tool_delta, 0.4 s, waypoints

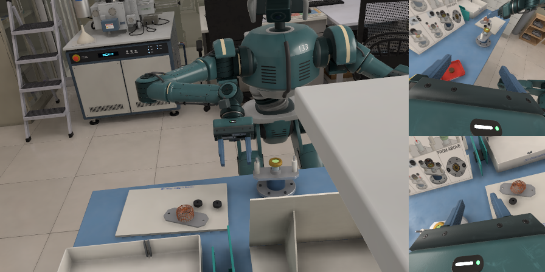R 24 587 914, -3 58 -82, -100 0 3, 60. L 466 514 1041, -81 46 -37, -39 4 92, 110. Camera 719, -5 48 87, 99 10 0

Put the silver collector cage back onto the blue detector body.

R474641582483504512500 L501500500
